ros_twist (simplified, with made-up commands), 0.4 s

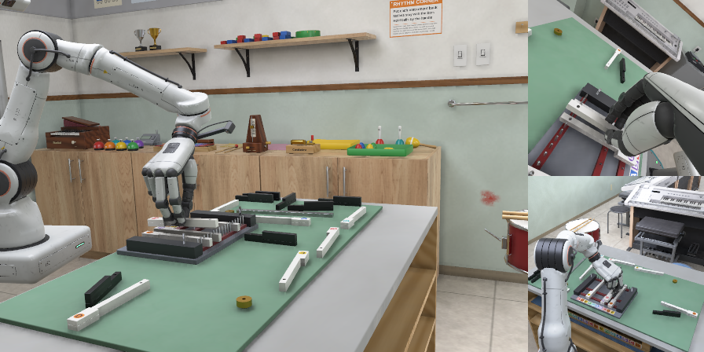R 567 -62 88, 5 -5 -100, -24 -97 4, 7, tips 22 52 176, 33 80 178, 10 80 178, -14 60 80, -31 59 73. Base. Camera 1000 -1211 387, -19 97 -17, 98 18 -4

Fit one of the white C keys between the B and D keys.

twist: {linear: {x: 0.000, y: -0.001, z: -0.003}, angular: {x: 0.00, y: 0.01, z: -0.01}}
gripper: {position: 0.000}
thumb: {thumb_x: 0.000, thumb_y: 0.000, thumb_z: 0.000}
index: {index_x: 0.000, index_y: 0.000, index_z: 0.000}
middle: {middle_x: 0.000, middle_y: 0.000, middle_z: 0.000}
ring: {ring_x: 0.000, ring_y: 0.000, ring_z: 0.000}
little: {little_x: 0.000, little_y: 0.000, little_z: 0.000}
cmd_vel: {linear: {x: 0.000, y: 0.000}, angular: {z: 0.000}}
